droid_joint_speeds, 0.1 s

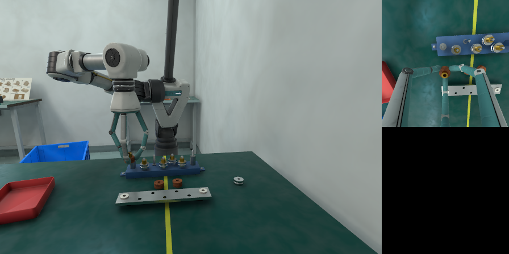R joints 139 52 -110 101 108 -90 3, 675 -298 87, -1 1 -100, 73 68 0, 25, tips 0 -20 199, 15 9 199, -17 10 199. Torso joints 118. Base. Camera 1295 -349 329, -90 37 -24, 38 93 0

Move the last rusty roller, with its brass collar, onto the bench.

[-0.28, 0.07, -0.05, -0.04, -0.22, 0.23, -0.10, 0.94, 0.000, 0.000, 0.000, 0.000, 0.000, 0.000, 0.000, 0.000, 0.000, 0.000, 0.000, 0.000, 0.00]
